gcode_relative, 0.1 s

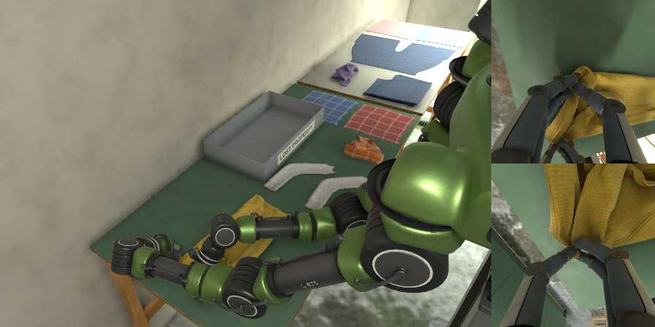R 523 256 33, 0 3 -100, -27 -96 -3, 0, tips 0 -3 144, 12 11 145, -12 11 146. L 677 237 36, 1 -30 -96, 4 -95 30, 0, tips 0 8 145, 12 -2 147, -12 -4 146. Base. Camera 39 663 1004, 48 -61 -62, -81 -59 -4

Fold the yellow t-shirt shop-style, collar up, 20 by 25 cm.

T1 G91 G1 X-0.1 Y-3.3 Z6.5 A0.5 B-0.1 C0.0 S0.0
T2 G91 G1 X0.2 Y-2.8 Z5.6 A-0.4 B0.0 C0.2 S0.0
